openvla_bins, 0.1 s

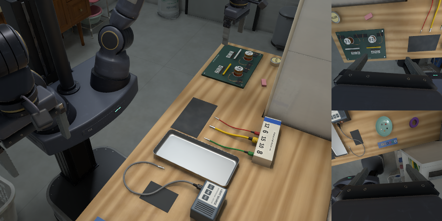R -248 78 585, 0 73 69, -62 54 -57, 110. L 259 -289 1141, 0 73 69, -62 54 -57, 110. Camera 815, 0 -73 -69

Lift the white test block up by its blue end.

128 128 127 128 128 128 255 128 128 128 128 128 128 199
